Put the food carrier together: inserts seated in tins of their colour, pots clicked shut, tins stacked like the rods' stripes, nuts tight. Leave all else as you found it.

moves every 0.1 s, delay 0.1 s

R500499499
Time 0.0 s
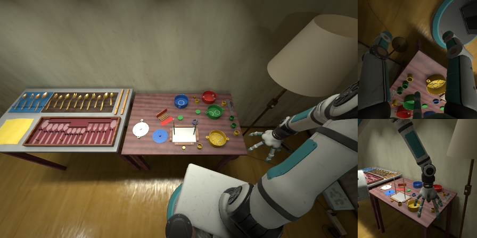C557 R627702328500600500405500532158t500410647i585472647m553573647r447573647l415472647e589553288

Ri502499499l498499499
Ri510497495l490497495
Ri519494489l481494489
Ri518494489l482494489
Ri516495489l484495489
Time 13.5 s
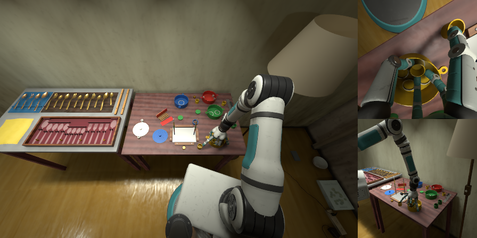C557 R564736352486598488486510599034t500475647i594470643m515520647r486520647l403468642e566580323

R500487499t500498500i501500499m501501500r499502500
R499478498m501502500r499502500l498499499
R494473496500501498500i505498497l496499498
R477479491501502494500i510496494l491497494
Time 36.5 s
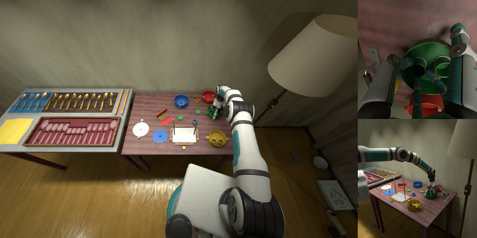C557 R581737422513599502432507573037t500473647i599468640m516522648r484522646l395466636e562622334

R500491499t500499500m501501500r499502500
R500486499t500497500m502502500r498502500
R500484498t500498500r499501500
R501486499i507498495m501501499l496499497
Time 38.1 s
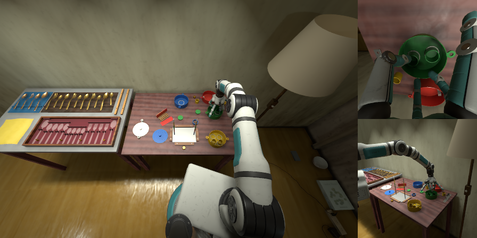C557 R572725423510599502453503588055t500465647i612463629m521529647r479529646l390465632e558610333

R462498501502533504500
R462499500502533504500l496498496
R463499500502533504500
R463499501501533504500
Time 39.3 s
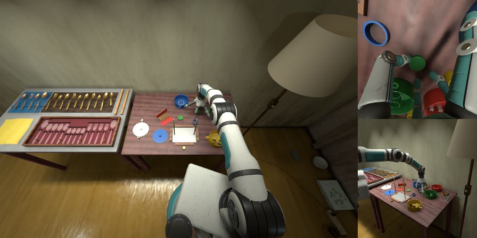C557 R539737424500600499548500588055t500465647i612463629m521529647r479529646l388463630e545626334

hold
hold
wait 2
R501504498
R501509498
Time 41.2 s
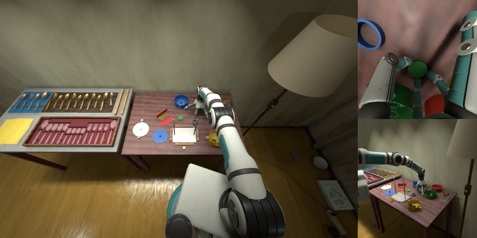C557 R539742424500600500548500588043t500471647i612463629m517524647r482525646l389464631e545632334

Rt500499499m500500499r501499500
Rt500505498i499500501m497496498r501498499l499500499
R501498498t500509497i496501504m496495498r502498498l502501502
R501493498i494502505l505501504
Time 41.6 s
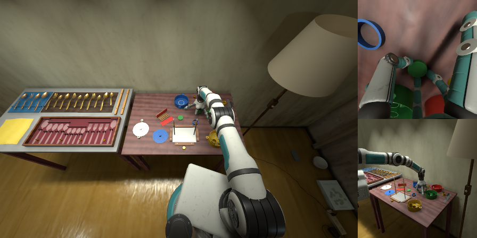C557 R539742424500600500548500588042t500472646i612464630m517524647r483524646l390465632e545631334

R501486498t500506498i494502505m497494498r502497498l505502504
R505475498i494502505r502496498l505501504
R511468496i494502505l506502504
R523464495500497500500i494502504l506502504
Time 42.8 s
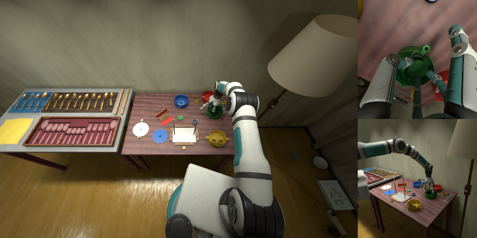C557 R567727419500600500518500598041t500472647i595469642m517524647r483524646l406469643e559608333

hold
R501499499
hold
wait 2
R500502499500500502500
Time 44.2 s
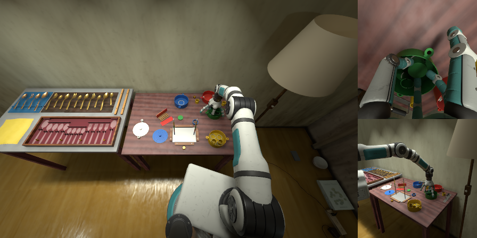C557 R568734419497600500518500598041t500473646i594470643m517524647r483524646l407469643e560615334

hold
hold
R500500498
R500498498
R501496498
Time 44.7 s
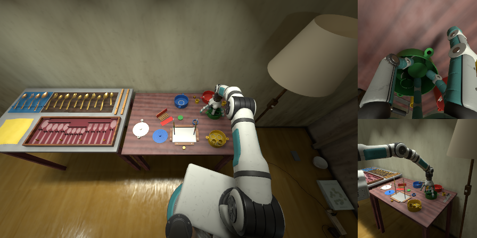C557 R567734419497600500518500598041t500473646i594470643m517524647r483524646l407469643e560615334

R501494499
R500495499
hold
hold
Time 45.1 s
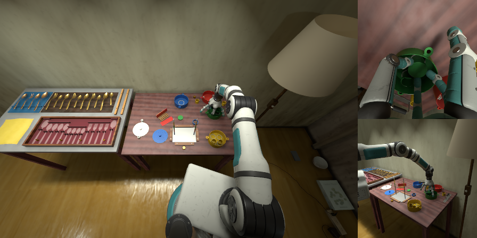C557 R567733419497600500518500598041t500473647i594470643m517524647r483524646l407469643e560613334

Rm495495497
hold
hold
R500500498502500499500
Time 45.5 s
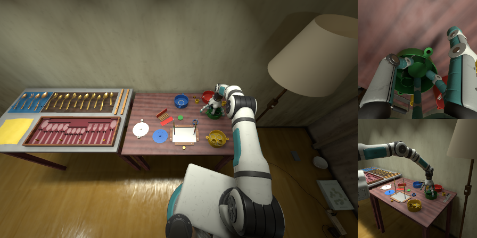C557 R567733419497600500518500598041t500473647i594470643m516524647r483524646l407469643e560613334

R500502497503500497500m497494498
R500504497
R500505499
R501503500
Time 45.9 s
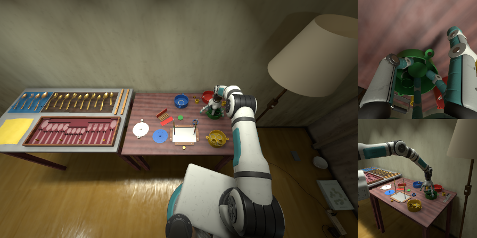C557 R567735419500600503518497598041t500473647i594470643m517524647r483524646l407469643e560613334

hold
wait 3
R500500498t500503499m498497499r501498499
Rt500500501m499500500r500499500
Rt500499500m500501500r500501500
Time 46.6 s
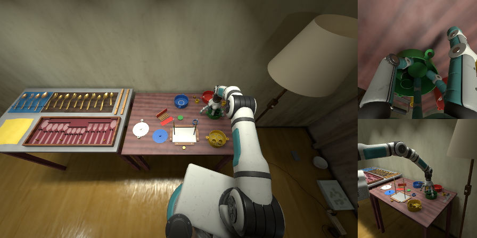C557 R567735419500600503518497598042t500472647i594470643m517524647r483524646l407469643e560613334

Rm501501500r500501500
R501496499499500500500t500499500r499501500
R501490499t500498500m501501500r499501500
R501487500499500500500t500497500m501501500r499501500
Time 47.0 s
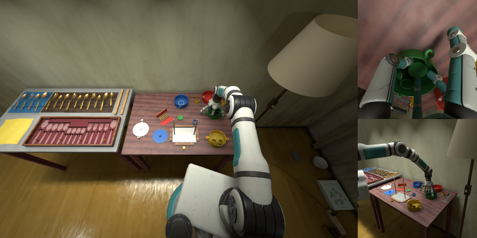C557 R567734418500600502518498598045t500471647i594470643m518526647r482525646l407469643e559612334

R501488500498500500500t500498500
R501493500t500498500i509497494l491497494
R500497499i514495491l487496492
Ri515495490m500499499l487496491
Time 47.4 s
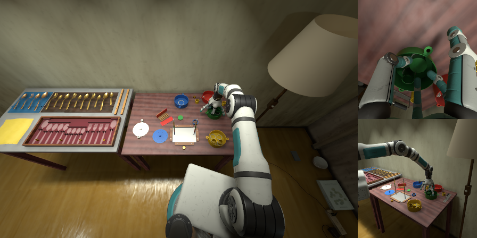C557 R568730419500600500518500598048t500468647i597468641m519527647r481526647l403468641e559611333

Ri510497492l489497491
Rt500502500i507498494m499497500r501499500l493498493
Rt500506500m497495500r503496500
Rt500509500m495493500r505493500
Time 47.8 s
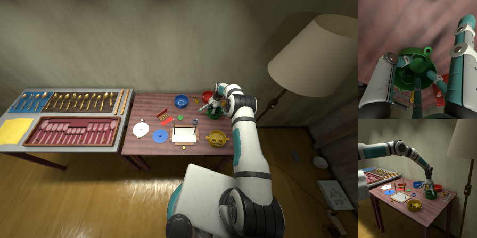C557 R567730419500600500518500598046t500469647i610464632m518525647r482526647l393465634e559611334

Rt500511500m493491500r506491500
Rt500511500m493491500r507490500
Rt500506500m497495500r503495500
Rt500504500m497496500r503495500
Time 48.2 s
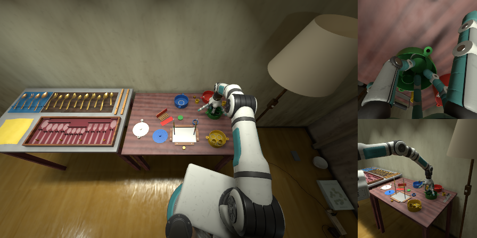C557 R567730419500600500518500598023t500482647i613463629m511516647r488516647l392465633e559611333

Rt500504498i499500500m498497498r502497498l496499496
Rt500507497i498501502m496494497r504495497l498499498
R500502499t500499500i500500499m499500500r501499500l494498494
R499506499t500498501i501500499
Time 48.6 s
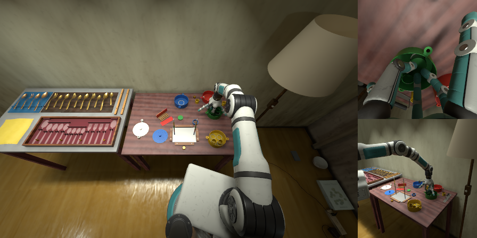C557 R567731419500600500518500598011t500487645i612464630m508511645r491512645l392465634e559612334

R499508499
R500508499l496499496
R500510498m501501500
R500514498
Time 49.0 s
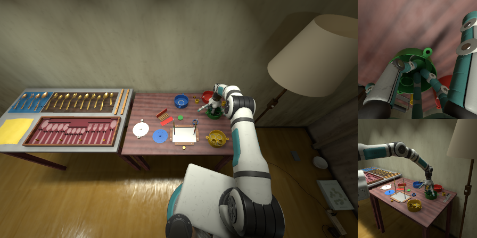C557 R567733420500600500518500598014t500484646i613464629m508512646r491512646l390464632e559615334

R500516498t500499501
R500518497m501502501
R500519497t500499501m501501501l497499497
R500518497t500503499i498500502m499498499r502498499l498499498
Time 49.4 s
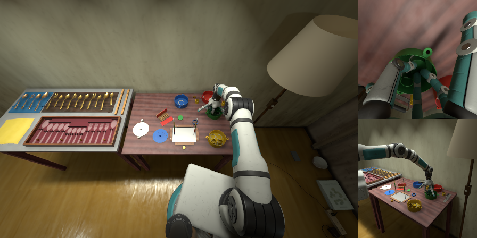C557 R567733421500600500518500598015t500484646i613464629m509512646r491512646l390464632e559616336

R500513497t500507496i495501504m497495497r504495497l501500501
R500506497t500511494i494502505m495493495r506493495l504501503
R501497498t500510494i494502505m495493495r505493495l506502505
R500489497t500506497i494502505l506502505
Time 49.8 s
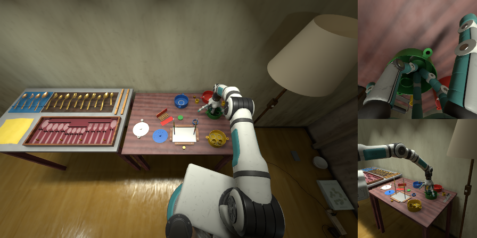C557 R567733419500600500518500598002t500492641i608465633m507507642r494507643l393465635e559614334

R500488497t500502499i494502505m496497498r504497498l506502505
Rt500489507i500500501m503508505r497507505l501500500
R501498498t500490506i509497493m503507504l490497491
hold
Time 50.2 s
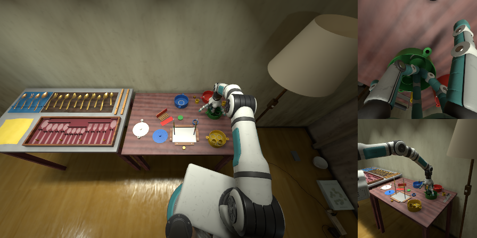C557 R567731419500600500518500598007t500489644i604466636m508509644r493508644l399467639e559611334

hold
R500496498t500496500m503504501r497504500
R500492498t500493500m505507501r495507500
R495486496t500490500m506509500r494509500
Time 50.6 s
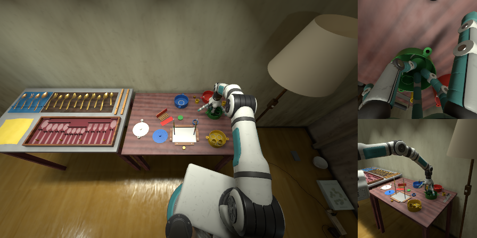C557 R567730418500600500518500598019t500482646i612463630m510514646r490514647l388464630e559610333

R488483491t500489500m507510500r493510500
R477488484500499500500t500488500m507510500r493510500
R466498478t500488500m507510500r493510500
R460504475500499500500
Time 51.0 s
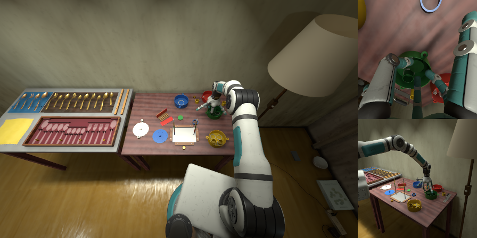C557 R559725414500600500517500598046t500469646i612463630m518525646r482525646l388464629e554599332

R459506473t500496500
R460508473500499500500
R461509474
R468511479500499500500
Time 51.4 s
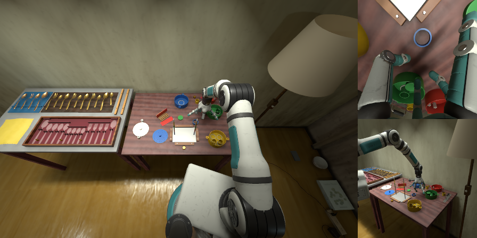C557 R541728403500600501516499599059t500463646i612463630m522530646r478530647l388464629e544593330

R477514484
R487514490500499501500
R495511496
R500506499
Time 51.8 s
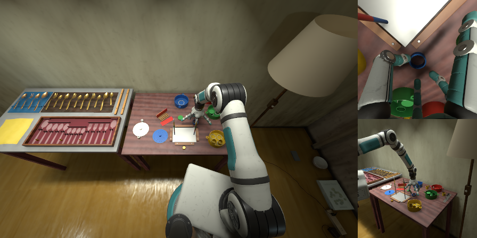C557 R532734397500600500515500599059t500463646i612463630m522530646r478530647l388464629e541595330

hold
hold
hold
hold
R501501499
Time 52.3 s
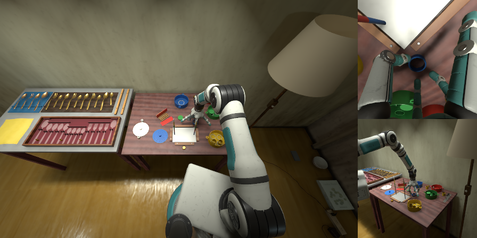C557 R532736397500600500515500599059t500463646i612463630m522530646r478530647l388464629e541595330

R501505499
R501509499
R500511499
R500509499500500500500
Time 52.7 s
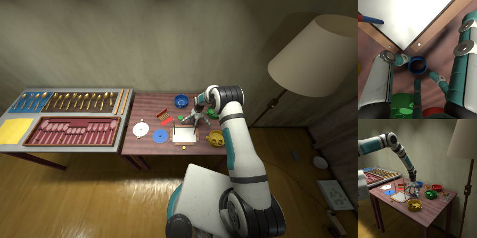C557 R532740397500600500515500599059t500463646i612463630m522530646r478530647l388464629e540599331

R501506498
R501503498
hold
hold
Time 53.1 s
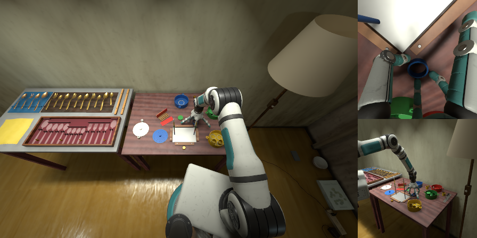C557 R532742397500600500515500599059t500463646i612463630m522530646r478530647l388464629e540600331

hold
Rt500503500m498498500r502497500
R500499499t500505500m498496500r503496500
hold
Rt500505500m498496500r503496500
R501499499t500504500m497497500r503496500
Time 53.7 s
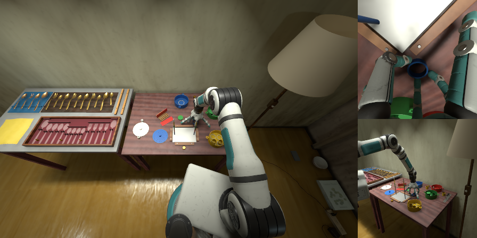C557 R532742397500600500515500599049t500468646i612463630m520527646r481526647l388464629e540601331

Rt500504500m497497500r503496500
Rt500499500m497497500r503496500
Rt500503499m499498499r501498499l501500501
Rt500506497i497501503m498497498r502496497l504501504
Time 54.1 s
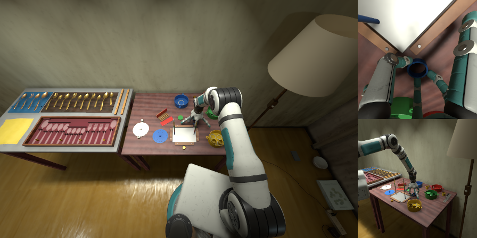C557 R532742397500600500515500599045t500469647i612463630m518525647r483524647l388464629e540601332

Ri494502505r502497498l506502505
R500495499t500507498i494502505m497497499r503496499l506502505
R500489500i494502505m497496499r503496499l506502505
R498483505i494502505l506502505
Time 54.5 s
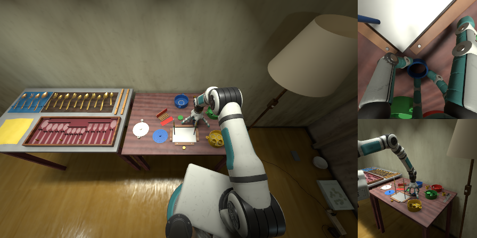C557 R532740397500600500515500599044t500471646i606465635m518525646r482524647l394465635e540599331

R495481510500501500500t500505498i494502505l506502504
R491483515i495502504l506502504
R490486517i498501501l505502503
R492491513l506502504
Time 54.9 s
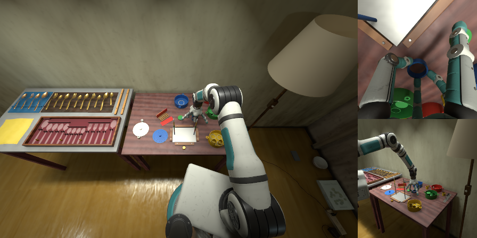C557 R528733403500600500516500599044t500471646i600468640m518525647r483524647l401468640e539599331

R495495508500501500500
R498497503i497501502l504501502
Ri495501503
R501498500
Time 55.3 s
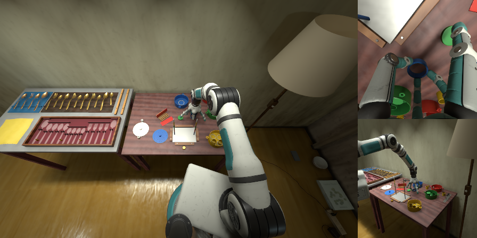C557 R527732406500600500517500599044t500471646i598468641m518525647r483524647l406469643e538600331

hold
hold
Ri498501501r504495498
Re500502499
Re500503499
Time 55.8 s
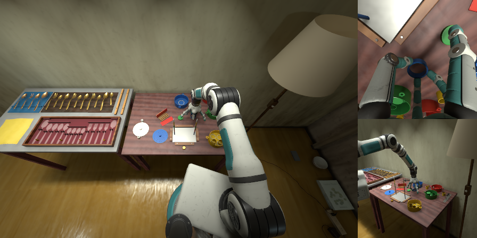C557 R527732406500600500517500599044t500471646i595469642m518525647r483524647l406469643e538600331

Re500504498
R500497499e500504497
Re500505496
Re500506496
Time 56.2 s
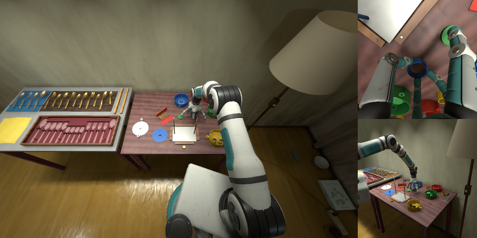C557 R527726406500600500517500599044t500470646i594469643m518525647r483524647l406469643e539596330

R501499498e501507496
Re501507496
Re501508496
Re500509495
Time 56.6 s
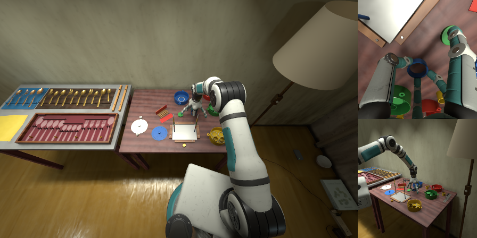C557 R527717406500600500517500599044t500470646i594469643m519525647r483524647l406469643e539590328

Re500509495
Re500509495
Re500509496
Re500509496
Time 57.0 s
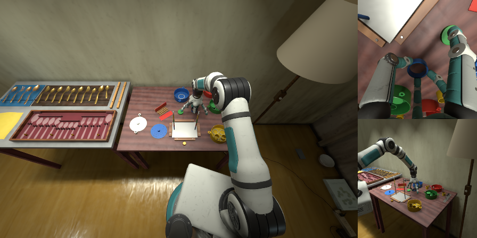C557 R527708406500600500517500599044t500470646i594469643m519525647r483524647l406469643e539584325

Re500508497
Re500507498
hold
R501500499e500505500
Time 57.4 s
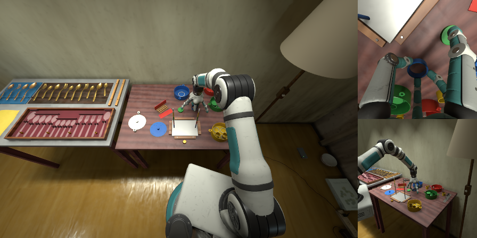C557 R527702406500600500517500599044t500470646i594469643m519525647r483524647l406469643e539580324

hold
hold
hold
hold
